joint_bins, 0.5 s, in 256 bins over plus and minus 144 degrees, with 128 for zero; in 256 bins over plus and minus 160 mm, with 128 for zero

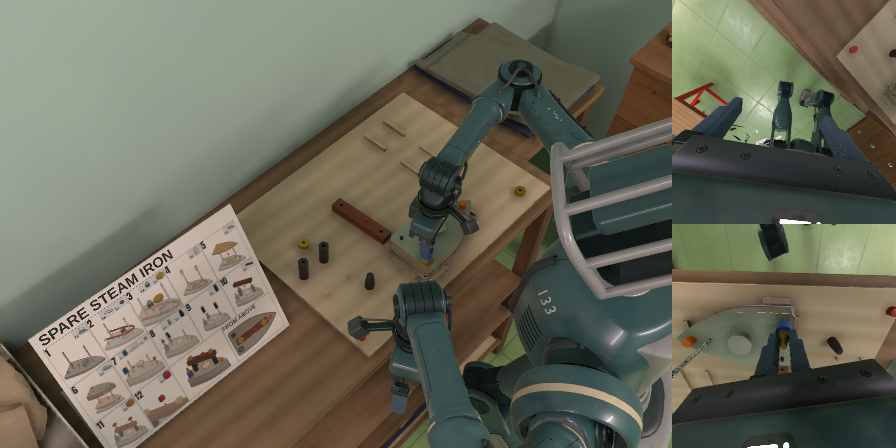R joints 89 55 -91 130 -92 89 -92, 342 -186 109, 0 0 -100, 21 98 0, 15. L joints -27 132 53 130 -51 79 -115, 300 186 266, 0 0 -100, 0 -100 0, 110. Torso joints 351. Base. Camera 245 739 1361, 18 -58 -79, -95 -31 0

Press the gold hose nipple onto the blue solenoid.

127 128 127 128 127 127 128 0 128 128 128 128 128 128 128 255 128 128 128 128
